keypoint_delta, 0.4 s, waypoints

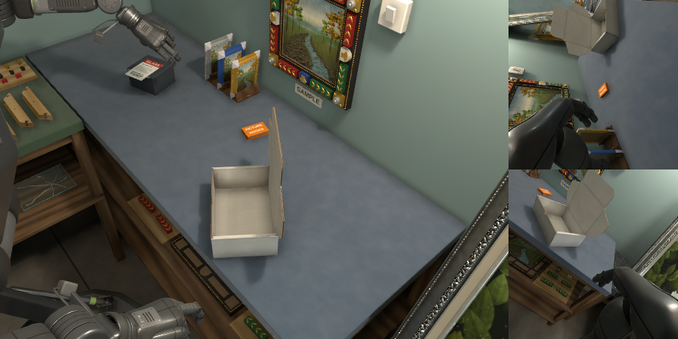R -155 775 367, 9 99 6, 77 -11 63, 96, tips 15 -12 123, 24 106 124, 6 106 125, -10 40 66, -22 39 59. L -269 731 1244, 38 84 39, -71 0 70, 57, tips 15 -11 124, 24 -83 125, 6 -83 125, -10 -40 66, -21 -39 60. Base. Camera 928, 0 70 71, 100 0 0

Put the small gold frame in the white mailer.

R500500500500500499500501499t500500500i500500500m500500500r500500500l500500500 L500500499496499504503500498t500500500i500500500m500500500r500500500l499500501 B507563444
